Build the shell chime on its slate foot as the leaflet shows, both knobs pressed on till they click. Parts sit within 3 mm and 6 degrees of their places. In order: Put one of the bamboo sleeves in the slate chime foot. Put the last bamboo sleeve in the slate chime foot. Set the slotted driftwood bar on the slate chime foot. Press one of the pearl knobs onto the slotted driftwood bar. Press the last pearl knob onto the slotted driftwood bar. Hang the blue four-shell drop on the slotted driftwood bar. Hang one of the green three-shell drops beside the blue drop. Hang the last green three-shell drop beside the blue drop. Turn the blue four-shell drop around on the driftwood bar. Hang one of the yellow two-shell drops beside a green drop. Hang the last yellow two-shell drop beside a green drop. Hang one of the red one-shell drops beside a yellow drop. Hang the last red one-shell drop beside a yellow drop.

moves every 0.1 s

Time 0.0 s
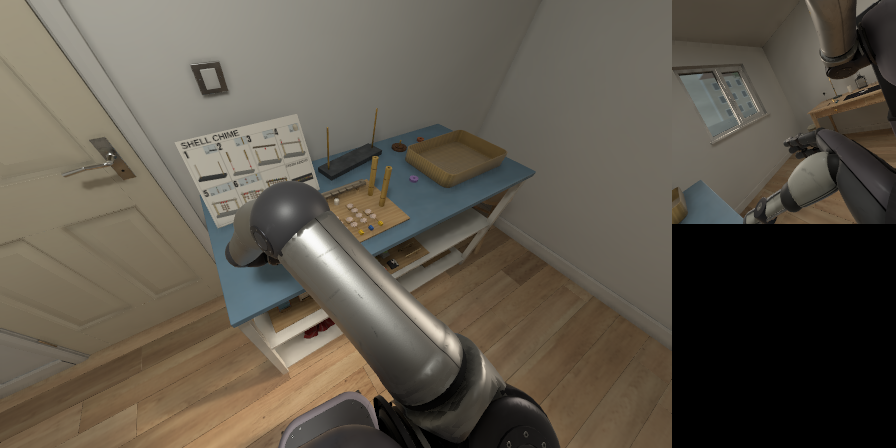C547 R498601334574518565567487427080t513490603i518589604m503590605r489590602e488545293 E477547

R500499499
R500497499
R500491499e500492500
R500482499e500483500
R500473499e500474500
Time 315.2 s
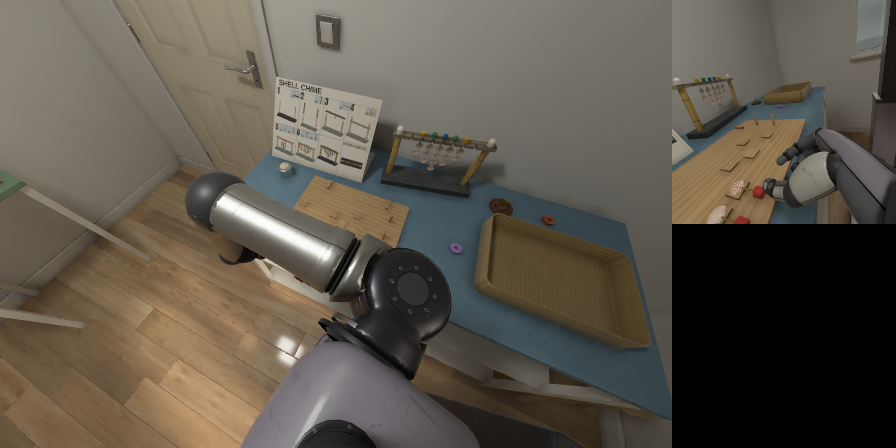C558 R473652337541550576589497454011t513522604i513557606m505536562r491534556e457565301 E445558

R501512499t500497500i500503499
R502522498
R503522498i500502500
hold
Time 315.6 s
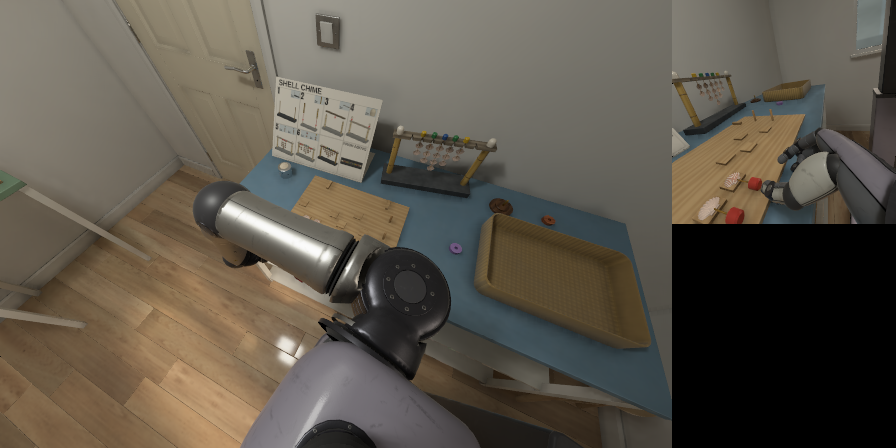C558 R473657337541550576589497454015t513520604i513560605m505536562r491534556e457570301 E445558

hold
hold
hold
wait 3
R504506507
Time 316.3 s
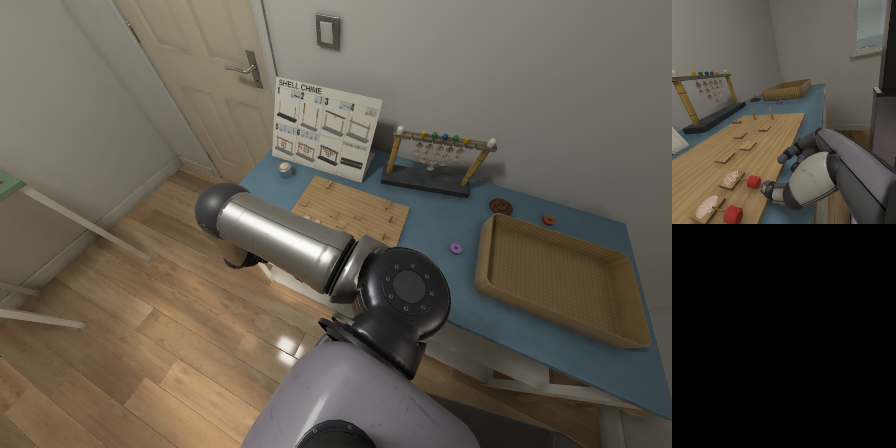C558 R473658337541550576589497454016t513519604i513560605m505536562r491534556e457571301 E445558

R508513515501500500500
R511517519
R510515517
R508513514500499500500
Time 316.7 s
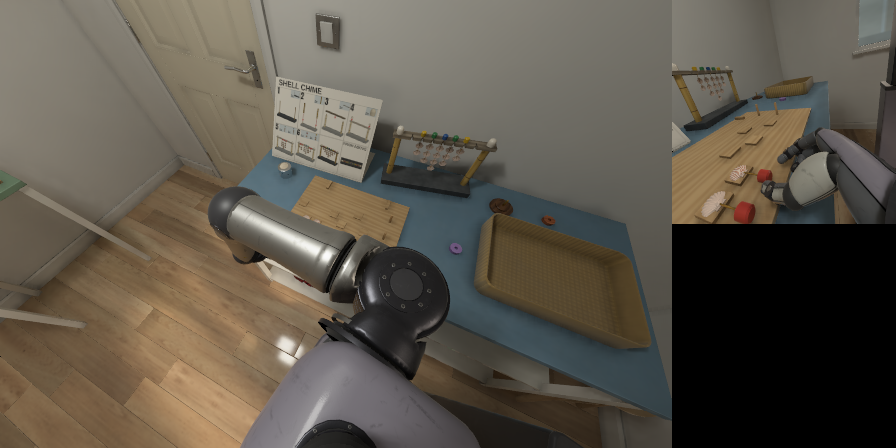C558 R476663342541550576589497454016t513519604i513560605m505536562r491534556e459576304 E445558

R507510512
R505507508
hold
hold
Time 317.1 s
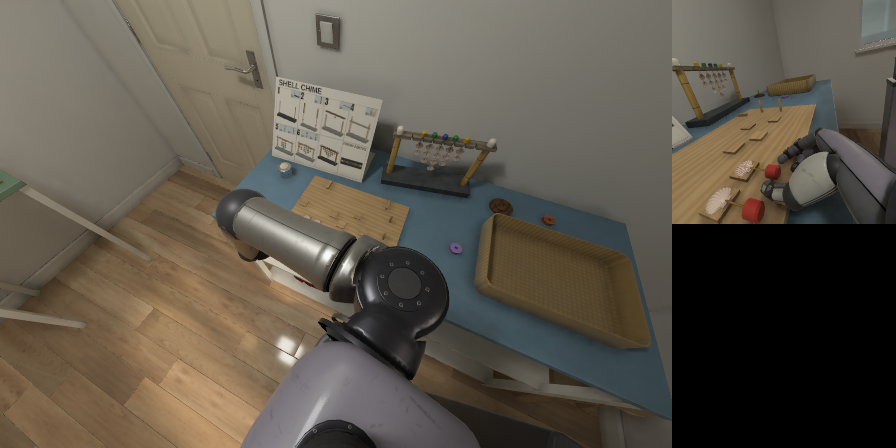C558 R478666345541550577589497454016t513519604i513560605m505536562r491534556e460579305 E445558

Rt500504500i500495500
Rt500505500i500494500
Ri500494500
Rt499504500i500494500
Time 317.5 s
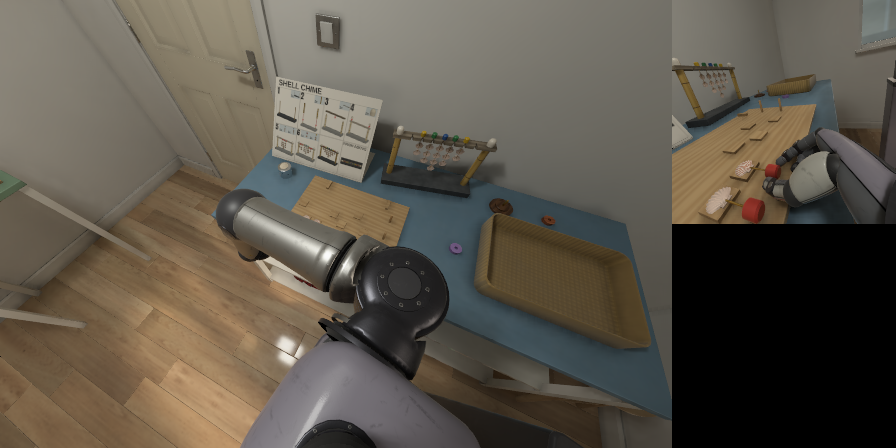C558 R478666345541550577589497454008t513524604i513554606m505536562r491534556e460579305 E445558

Rt499503500i500494500
Rt500503500i501494500
Rt499500500
Rt500504499i501495498m500500499r500500499
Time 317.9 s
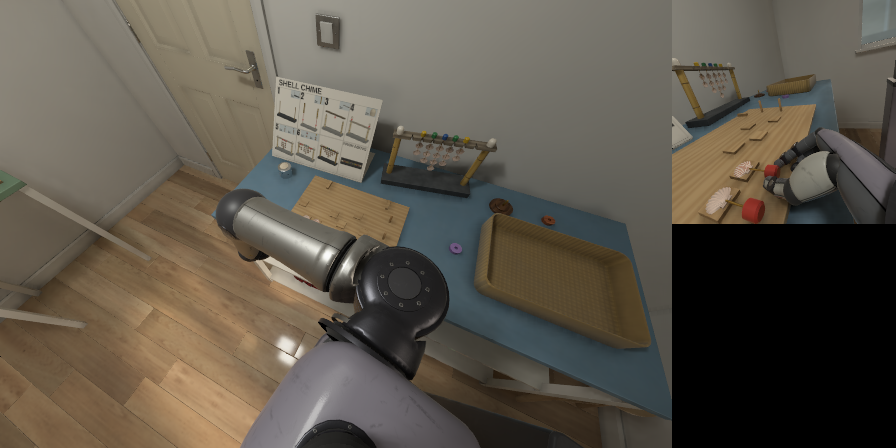C558 R478666345541550577589497454006t513525605i513550606m505536562r491534556e460579305 E445558

Rm500500498r500500497
Rt500507498i500494498
Rt500506499m500500497
Rr500500498
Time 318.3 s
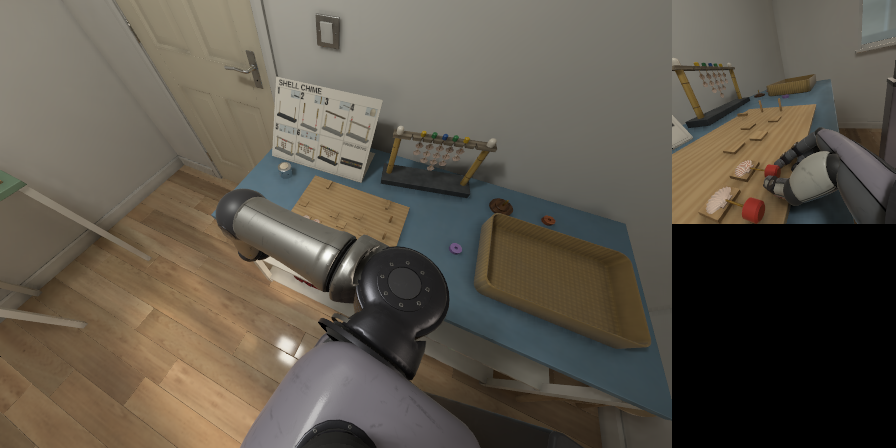C558 R478666345541550577589497454005t513525604i513550606m505536559r491534553e460579305 E445558

hold
hold
R500489499
R501477500
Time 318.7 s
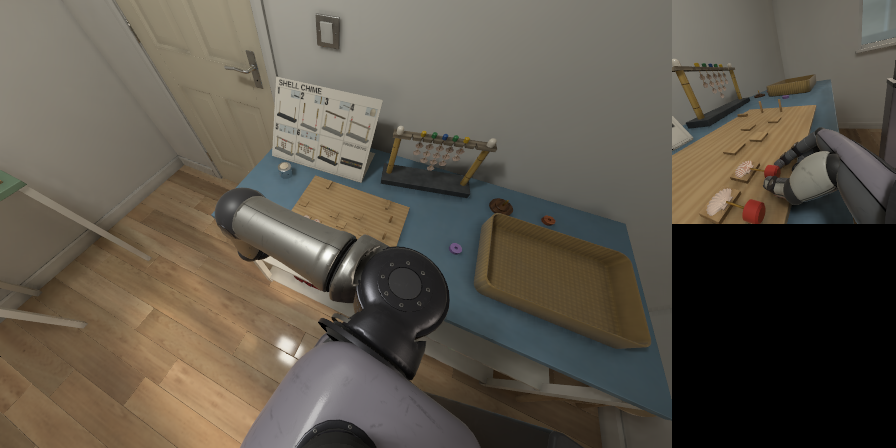C558 R478664345541550577589497455005t513525605i513549606m505536558r491534552e460578305 E445558

R505463504
R512454509
R525451515e507450507
R536452520e512449508
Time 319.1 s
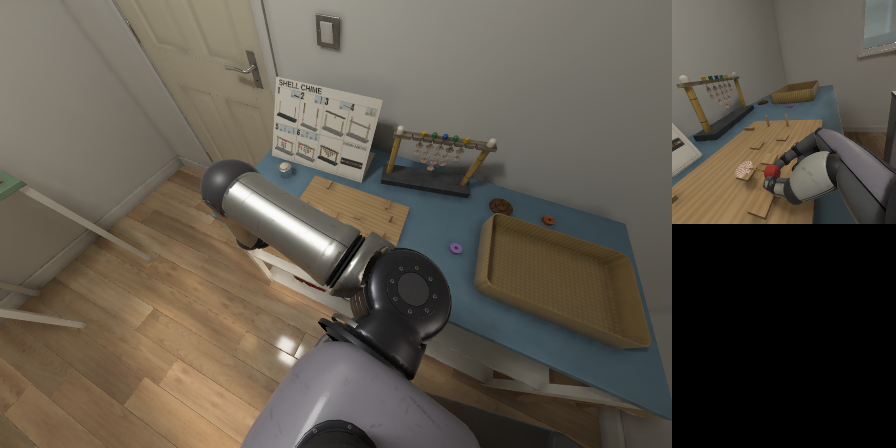C558 R483650349540550577589498455005t513525605i513549606m505536558r491534552e461564307 E445558

R545455524e516454510
R550459526e519459511
R553463527
R555465527498500501500
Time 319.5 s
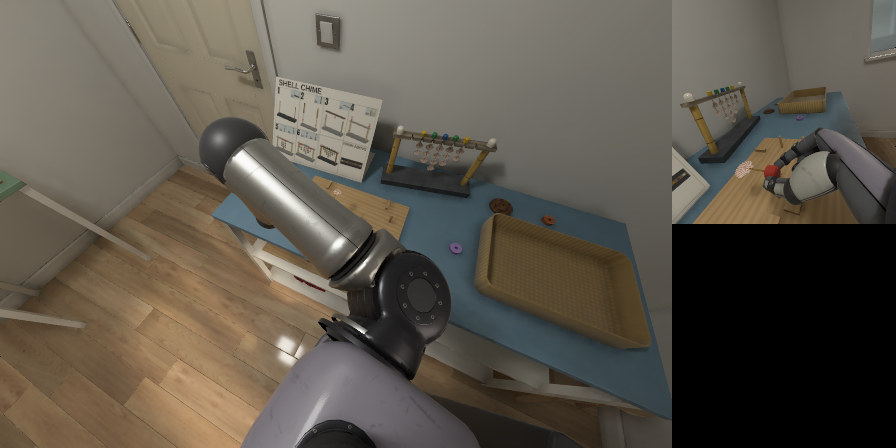C558 R499637358540550577589498455005t513525605i513549606m505536558r491534552e467550310 E445558

R557467528493498502500
R558468528487497504500
R559469529483495505500
R559470529481495506500
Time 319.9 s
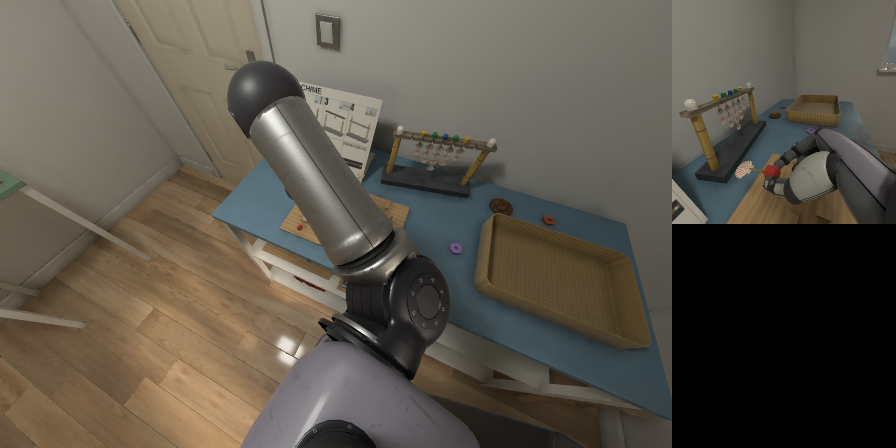C558 R518627368535562570591496459005t513525605i513549606m505536558r491534552e480537316 E445558

R559471530480494506500e560464511
R559472531480494507500t502506499i501496499m500500499r500501499e563470509
R559473532481494507500
R558474533481494506500
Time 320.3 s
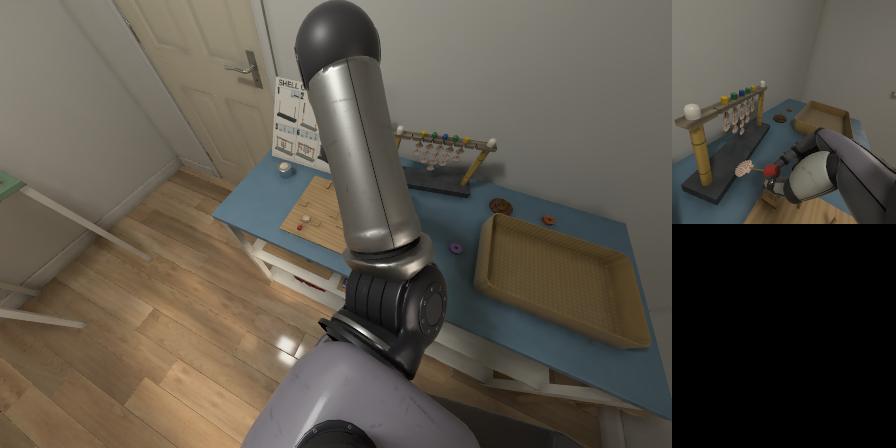C558 R537618378525579556594495466005t514525605i513550606m505536558r491535551e501525319 E445558

R558475534481494506500
R557476535481494506500
R552478535482495506500e555508507
R544481531484495505500e538513508
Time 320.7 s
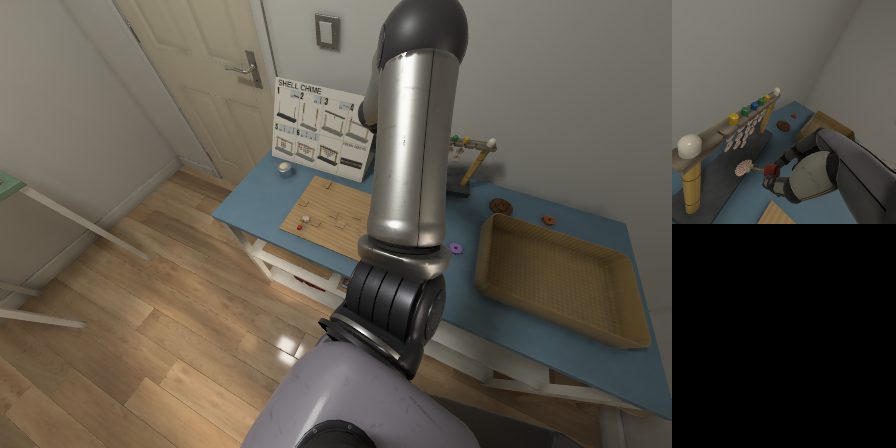C558 R555611390516591538596495472005t514525605i514550606m505536558r491535551e522524321 E445558

R528486521e520511507
R514492511495498501500e508507504
hold
R500498500
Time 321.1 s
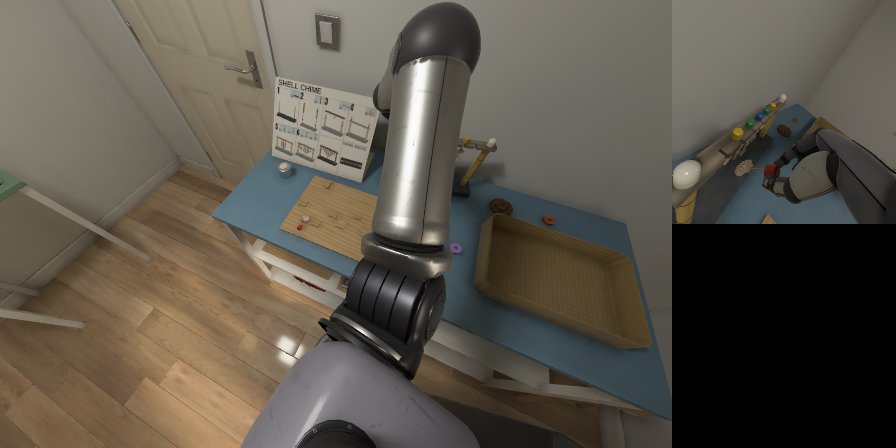C558 R561609393513594532597495475005t514525605i514550606m505536558r491535551e528527322 E445558

hold
hold
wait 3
R500501502497501503500
R501504505495502506500
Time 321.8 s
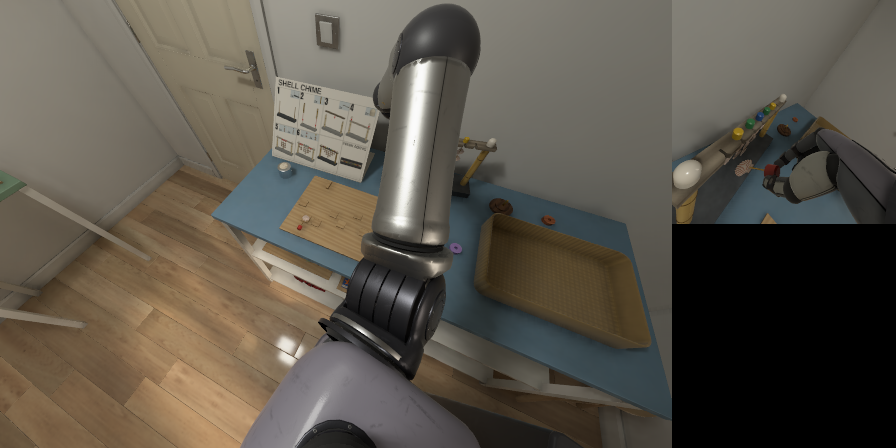C558 R561609394512594531597496475005t514525605i514550606m505536558r491535551e528527323 E445558

R503509512495503507500
R504512516496502505500
R504511518
R504507517
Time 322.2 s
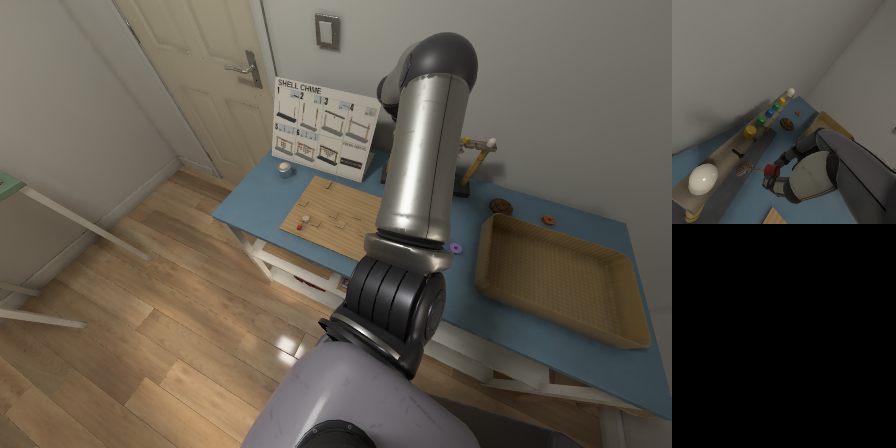C558 R562613399507596526596500472005t514525605i514550606m505536558r491535551e532534326 E445558

R503503515
R503501514
R503500513500499499500
R503499514
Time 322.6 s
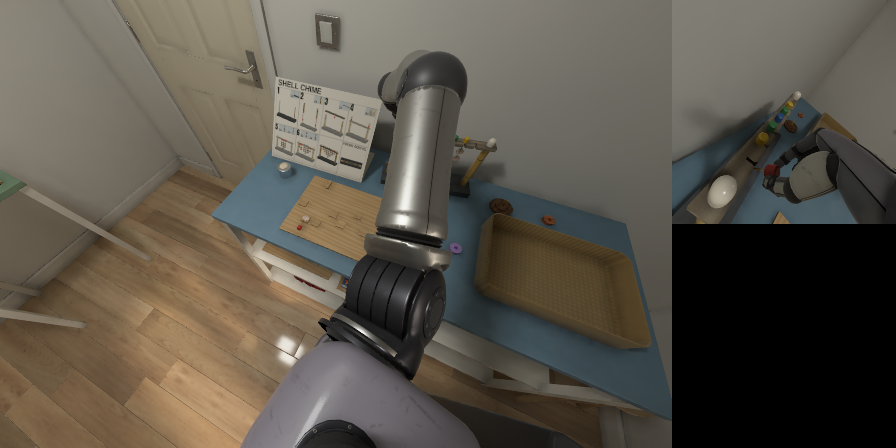C558 R563613404508596526596500473005t514525605i514550606m505536558r491535551e533540329 E445558

R503499513
R503498513
R503499512500500499500
R503498511500499498500
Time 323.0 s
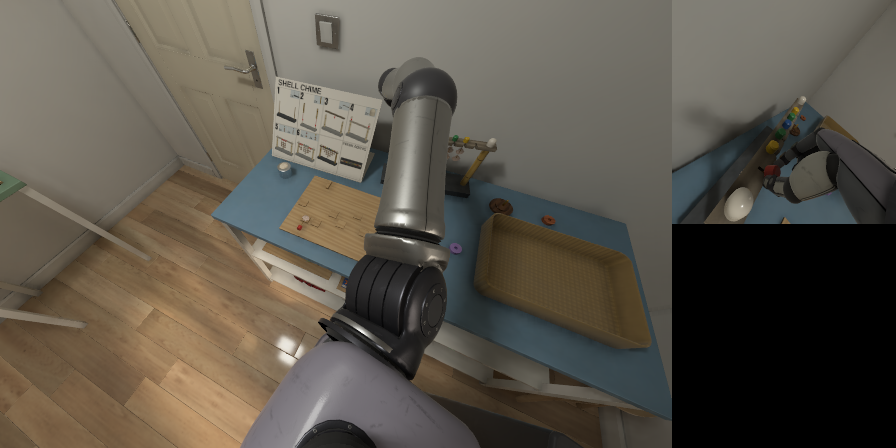C558 R564613409508596526596499473005t514525605i514550606m505536558r491535551e533545332 E445558

R502499510
R502499510501499498500
R501501508501499498500
R501502505
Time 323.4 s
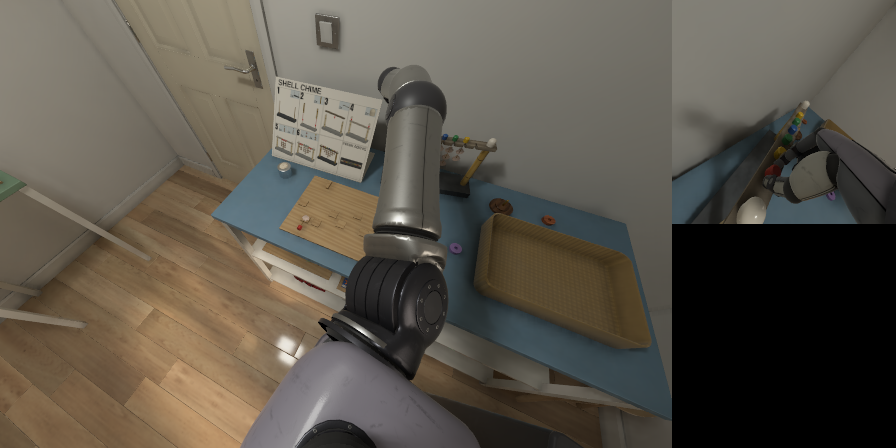C558 R565614412510596526597497474005t514525605i514550606m505536558r491535551e532550334 E445558

Rt499506498
R500500500
hold
hold
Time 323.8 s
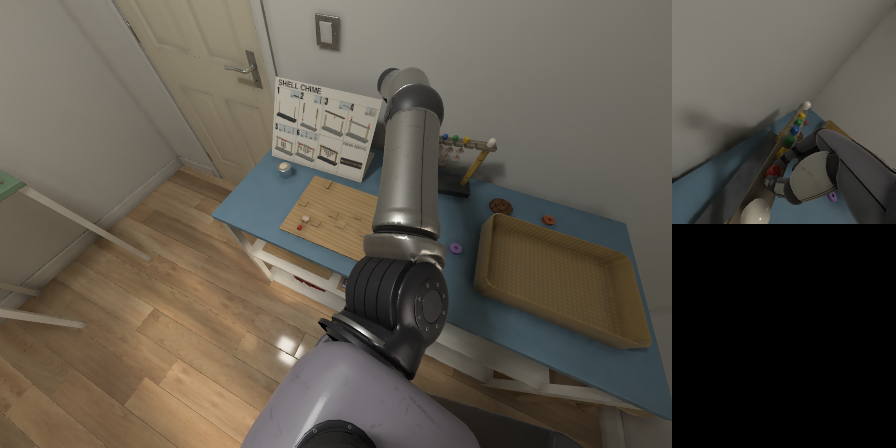C558 R565614413511596526597496475005t512526604i513550606m505536558r491535551e531552334 E445558

hold
hold
Rt502505499i500494499
hold
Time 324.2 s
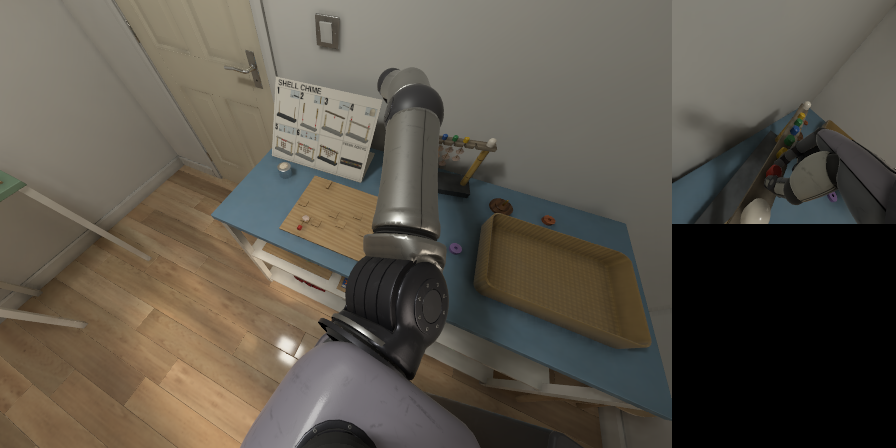C558 R565614413511596526597496475005t513526604i513551606m505536558r491535551e531552334 E445558

hold
hold
R500502498
R501504498499500500500
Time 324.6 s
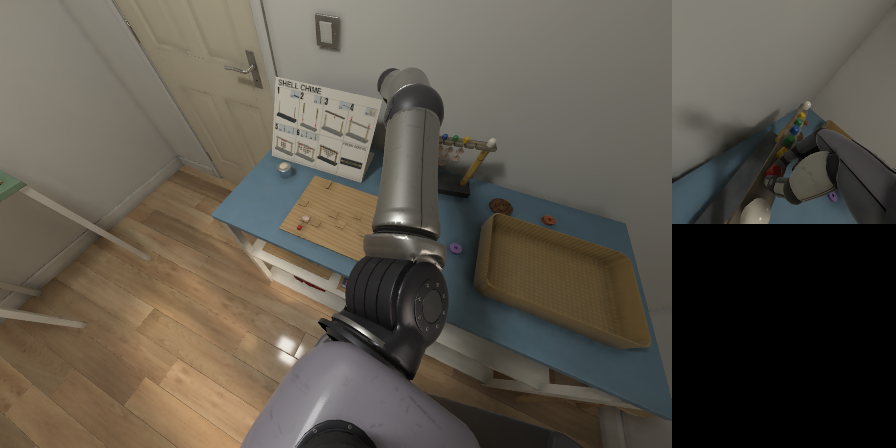C558 R565614413511596526597496475005t513526605i513550606m505536558r491535551e531552334 E445558

hold
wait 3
R501502498
hold
hold
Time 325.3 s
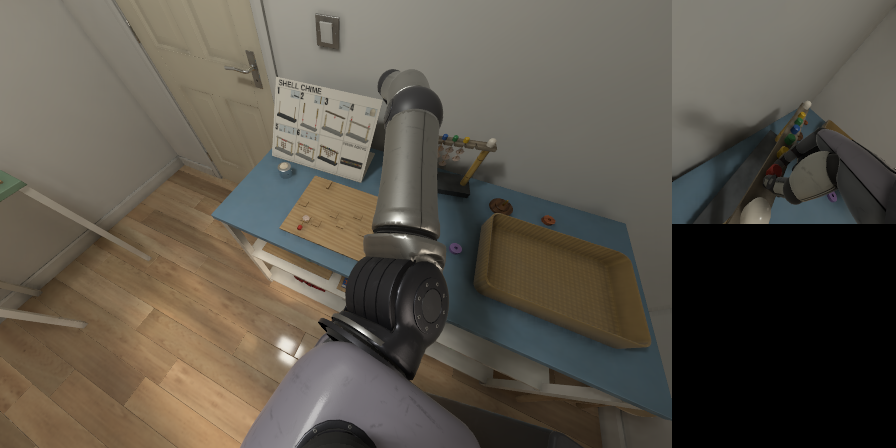C558 R566615413510596526597496475005t514525605i513550606m505536558r491535551e532552335 E445558

R501502499500500500500
hold
hold
R502503498
R503505498
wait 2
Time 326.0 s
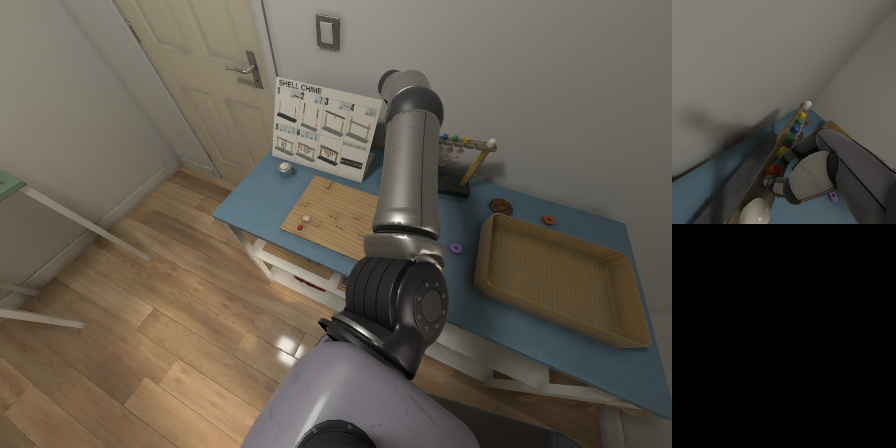C558 R566615413510596526597496475005t514525605i513549606m505536558r491535551e532553335 E445558

R502505498t499506499
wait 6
R501505498
R500505498
hold
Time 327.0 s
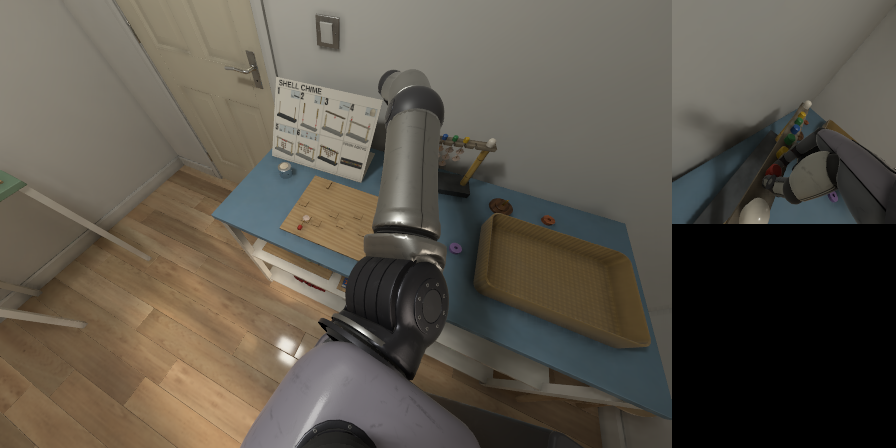C558 R566615413510596526597497475005t515525605i513549606m505536558r491535551e532552335 E445558

Rt498506498i501495498
hold
hold
R501504498
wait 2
Rt498503499i500498499
Rt500501500i500501500
Rt500498500i500502500
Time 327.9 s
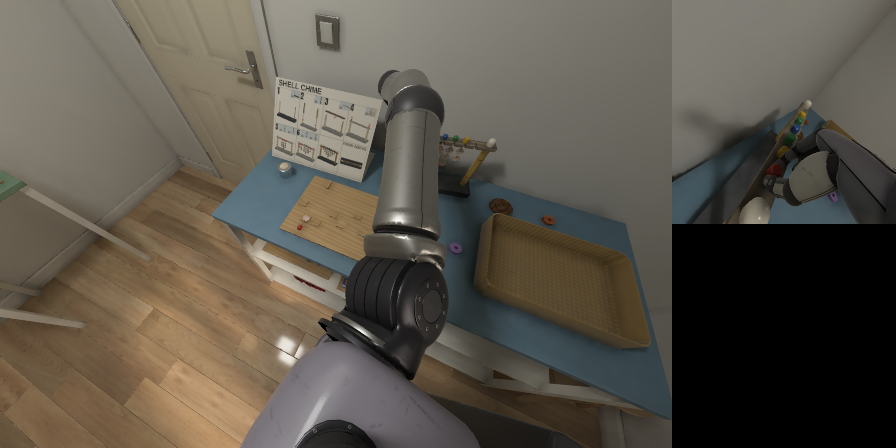C558 R566615413510596526597497475006t515525604i513550606m505536558r491535551e532552335 E445558

R501504498t500497500i500503500
Rt500495500i500504500
Rt499495500i499504500
Rt499494500i499505500
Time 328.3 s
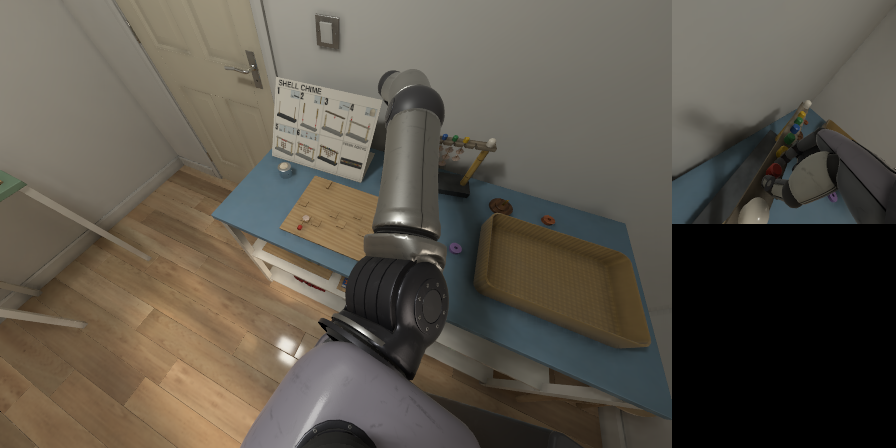C558 R566615413510596526597496475008t516523603i514552605m505536558r491535551e532552335 E445558

Rt499494501
R500499498t498494501i499506501
R499492496t498493501
R497487492502500499500t498494501i499505501
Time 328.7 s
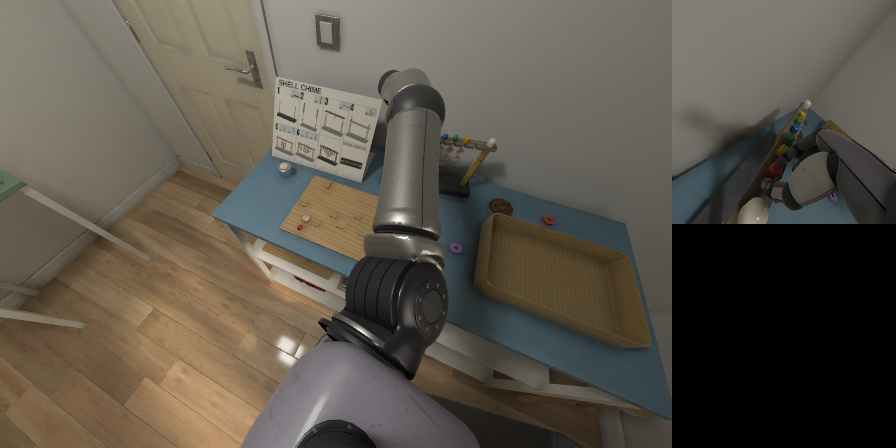C558 R566615412510596526597496475014t515519604i513555606m505536558r491535551e532551334 E445558

R495484485505500499500t499498501
R493486475510500498500t499504500m500500502r500499502e495453482
R492492465514500496500t499506500i500500499r500499503e487448478
R492497458518500496500i500499499m500500504r500499504e477450476
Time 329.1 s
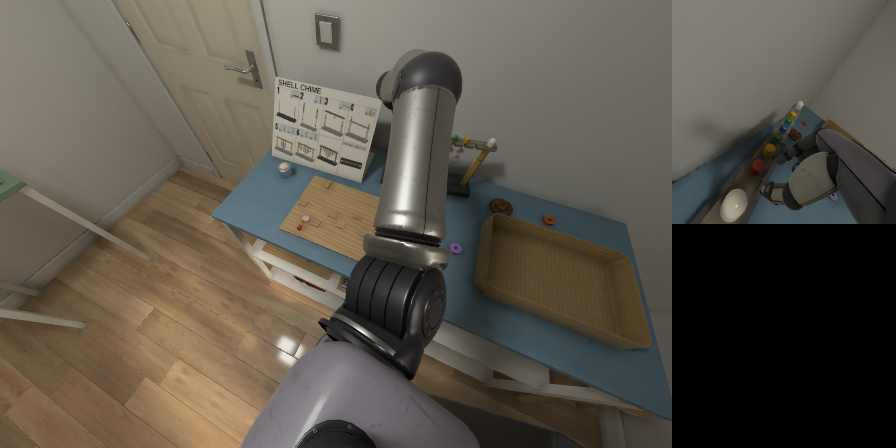C558 R564611406513593535597496475015t513519605i512558606m505536559r491534552e530537329 E445558

R492500455519501496500m500500502
R491501454519501496500i500499500m500500502
R490501454519501496500r500500501
R491502461516501496500m500501502
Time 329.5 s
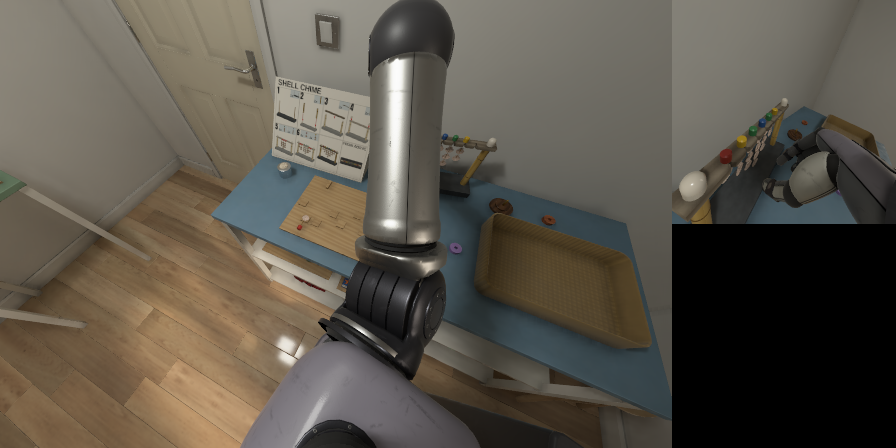C558 R561610393517582555597497474012t513522604i513557605m505536561r491534555e517524321 E445558

R494502475
R498501488
hold
hold
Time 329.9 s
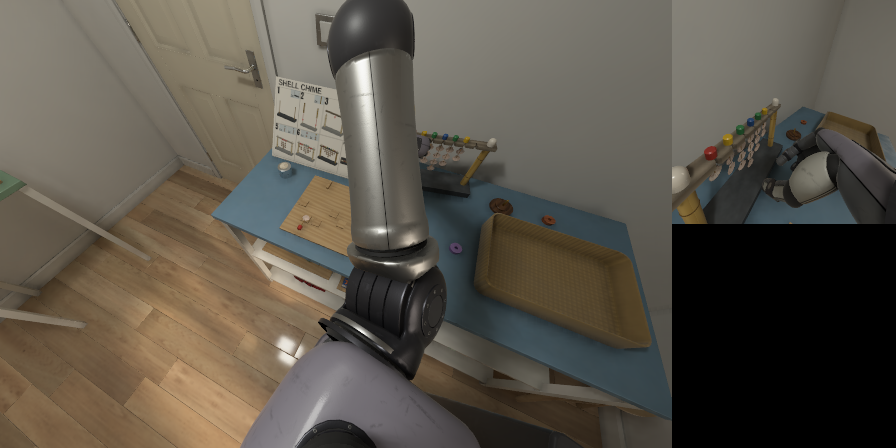C558 R560610387519577561596497473012t513522604i513557605m505537563r491534555e509523320 E445558

hold
R493493509495495500500t500499500i500501500
R488487520489490499500
R488483531485487499500
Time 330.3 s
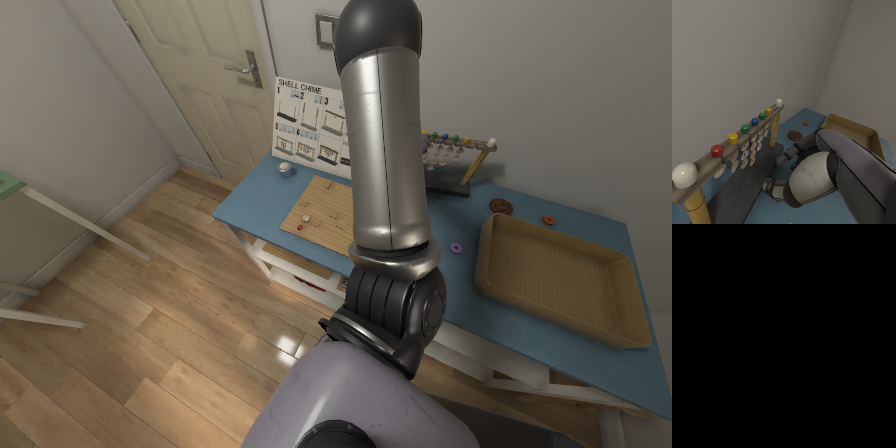C558 R558609390517579558597496478013t513522604i513558605m505537563r491534555e512523319 E445558

R493483537483486499500
R498484540483485499500
R502485541483485498500
R506486541483485498500
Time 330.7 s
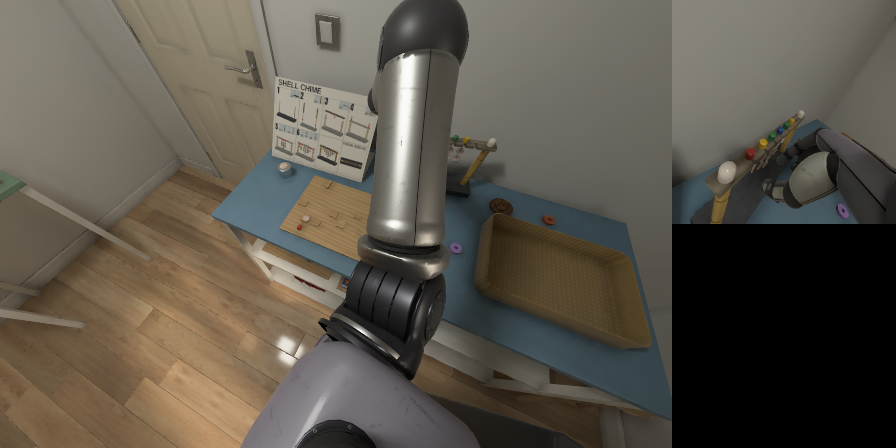C558 R557604402510589544600491495013t513521604i513558605m505537563r491534555e524525322 E445558

R510488540483485498500
R517492537483485499500
R524498531483485499500
R530505517483485498500
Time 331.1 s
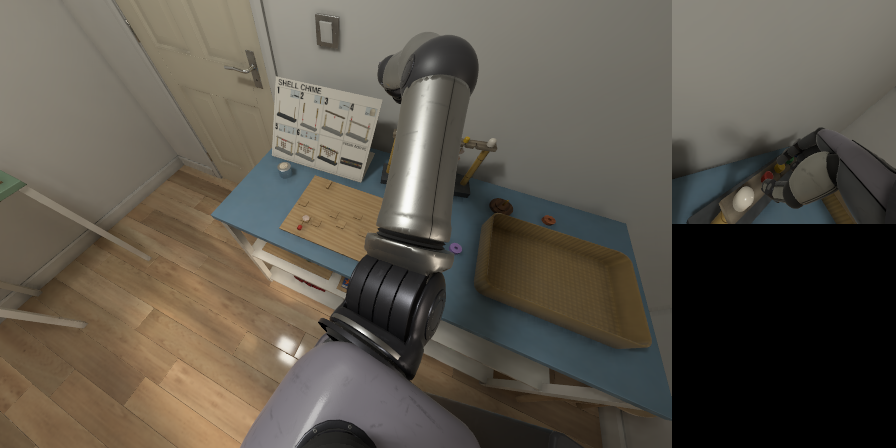C558 R561602414505596526599491514014t513521604i513558605m505537563r491534555e534536327 E445558

R533512503483485498500
R531516489483485498500
R527517482484486498500e516507498
R518512484489490499500e509501498
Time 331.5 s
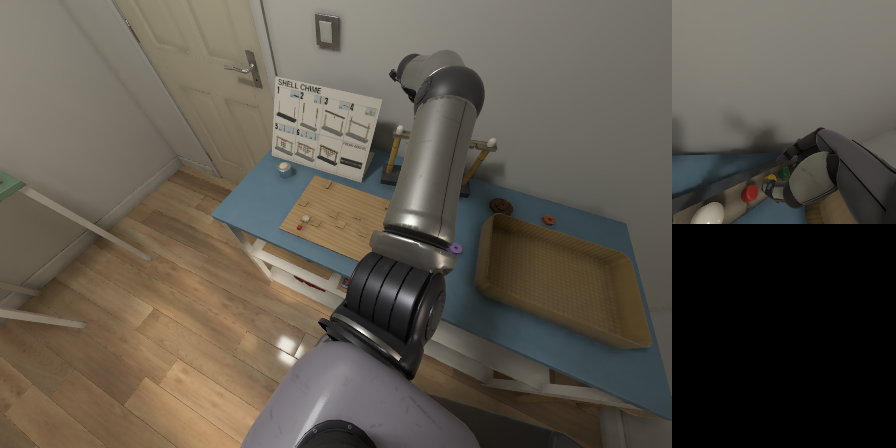C558 R571607413504600507595494532014t513521604i513558605m505537563r491534555e541543329 E445558

R509507490
R502502496498498500500
hold
hold
